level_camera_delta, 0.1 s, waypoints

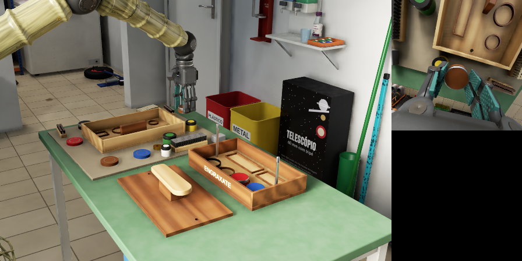R -40 544 1607, 0 100 -1, -54 1 84, 49. Camera 633, 0 37 93, 100 0 0

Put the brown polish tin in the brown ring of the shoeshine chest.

R521469435501500500492
